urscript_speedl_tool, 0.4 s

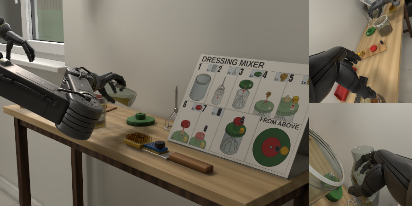R -130 269 1416, 55 71 43, 29 -65 70, 35, tips 13 7 104, 26 51 104, 4 59 106, -10 62 102, -23 60 92. L -528 181 1642, 9 100 -1, -99 9 5, 77, tips 13 5 104, 18 -84 106, 3 -84 105, -11 -84 102, -23 -81 89. Base. Camera 394, 0 21 98, 100 -1 0

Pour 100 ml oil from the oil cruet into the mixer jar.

speedl(in_tool([0.000, -0.006, 0.010, 0.22, 0.54, 0.41]), a=5) # right
rq_move(192) # right
set_thumb([0.000, 0.000, 0.000]) # right
set_index([0.000, 0.000, 0.000]) # right
set_middle([0.000, 0.000, 0.000]) # right
set_ring([0.000, 0.000, 0.000]) # right
set_little([0.000, 0.000, 0.000]) # right
speedl(in_tool([0.000, 0.000, 0.000, 0.00, 0.00, 0.00]), a=5) # left
rq_move(11) # left
set_thumb([0.000, 0.000, 0.000]) # left
set_index([0.000, 0.000, 0.000]) # left
set_middle([0.000, 0.000, 0.000]) # left
set_ring([0.000, 0.000, 0.000]) # left
set_little([0.000, 0.000, 0.000]) # left
set_base([0.000, 0.000, 0.000])
